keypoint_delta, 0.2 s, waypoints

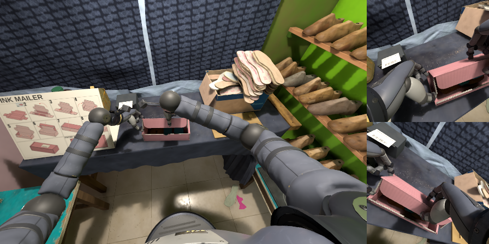R -67 514 447, -2 100 -7, -2 7 100, 21, tips 15 21 125, 15 71 125, 7 44 69, -10 41 62, -21 40 56. L -211 551 448, 47 88 -2, 3 -4 -100, 34, tips 15 -13 124, 15 -80 125, 6 -44 74, -10 -40 66, -21 -39 59. Base. Head -10 50. Camera 1377, 0 76 65, 100 0 0

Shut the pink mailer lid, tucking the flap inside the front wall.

R500510494500502523500498493t501506499i501497500m500500498r500500498l500500500 L502510502498499489499503498t499499500i499498501m500500500r500500500l499500500 E499500
